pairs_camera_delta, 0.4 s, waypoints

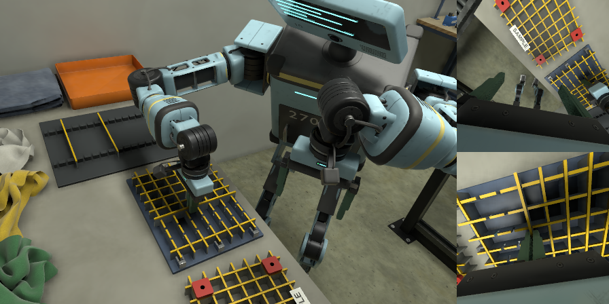R -94 142 923, -11 79 61, -50 -57 65, 3. L 157 93 683, -10 79 61, -90 -33 28, 110. Base. Camera 730, 10 -79 -61

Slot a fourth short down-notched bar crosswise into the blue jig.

R: position x=-1 y=+6 z=+4 rotation rx=+0.0 ry=+0.0 rz=-0.1 grip=-3 | L: position x=+0 y=+0 z=+0 | base forward=+0 left=+0 turn_left=+0.0
